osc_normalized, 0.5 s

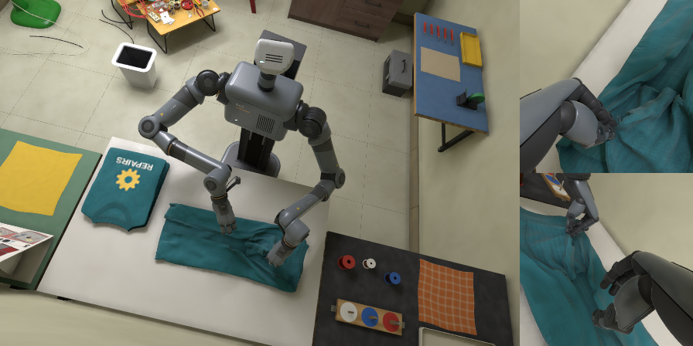R 523 57 130, 8 8 -99, 76 64 11, 34, tips 17 21 123, 26 73 124, 6 72 124, -15 73 121. L 571 280 73, -7 2 -100, -96 25 8, 0, tips 15 -38 124, 24 -50 125, 6 -49 125, -13 -47 121. Base. Camera 781 128 1324, -40 -2 -92, -35 93 13

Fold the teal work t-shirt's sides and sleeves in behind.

[0.000, 0.000, 0.000, 0.000, 0.000, 0.000, 0.28, 0.000, 0.000, 0.000, 0.000, 0.000, 0.000, 0.000, 0.000, 0.000, 0.000, 0.000, 0.000, -0.126, -0.008, 0.158, 0.006, 0.025, -0.030, 1.00, 0.000, 0.000, 0.000, 0.000, 0.000, 0.000, 0.000, 0.000, 0.000, 0.000, 0.000, 0.000, 0.000, 0.000, 0.000]
